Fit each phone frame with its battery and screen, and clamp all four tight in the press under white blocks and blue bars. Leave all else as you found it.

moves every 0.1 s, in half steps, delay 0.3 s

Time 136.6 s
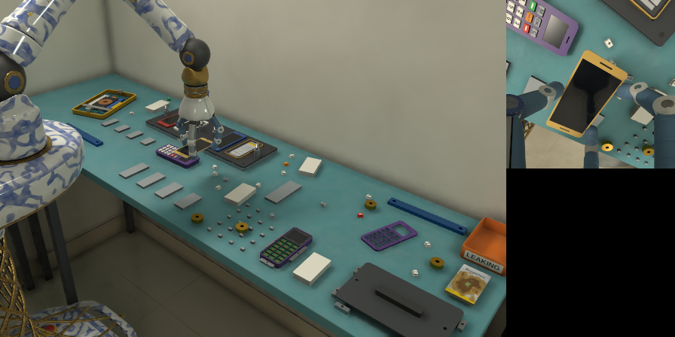C531 R468658537499600500579500439069t500456647i535522647m464522646e403551551

R576508583
R574514580504502498500
R563534565504504498500
R546554549t500503499
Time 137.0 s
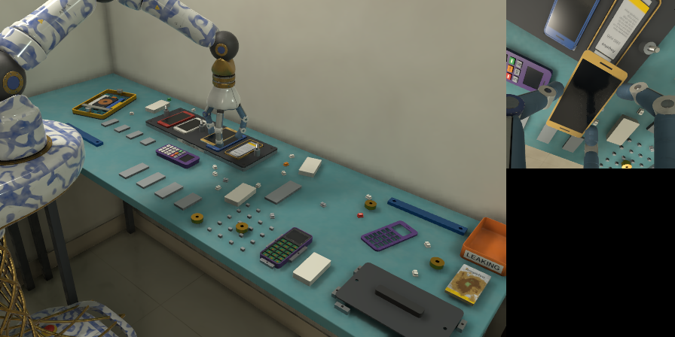C531 R482658552499600499578501437069t500456647i535522647m464522646e409560553

R527556529
R510546511
R501524502
R500508500
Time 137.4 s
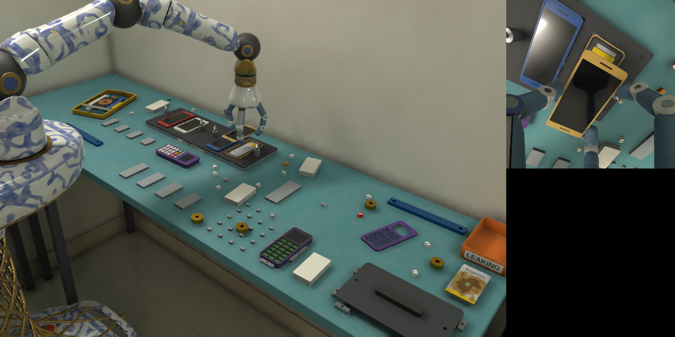C531 R495666567498600499577501436069t500456647i535522647m464522646e421578552

hold
hold
R500506500
R501512497501500497500
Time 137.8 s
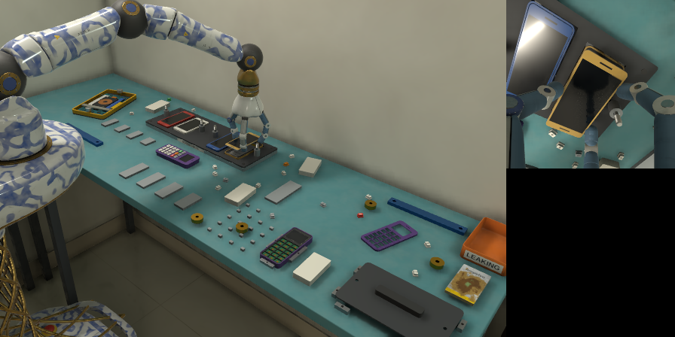C531 R496671568499600500577501436069t500456646i535522647m464522646e422580552

R501514497
R500512500
R500510500e498514505
R500508500e498512505
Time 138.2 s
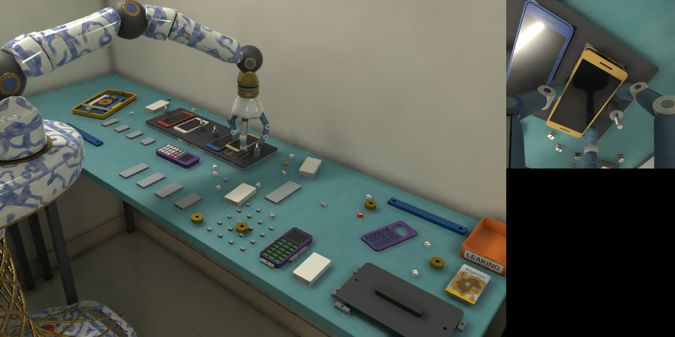C531 R496672568500600501576501435069t500456646i535522647m464522646e422580552

hold
Rt500503500m501499500
Rt500501500i500499500
Rt500499500i501500500m499500500
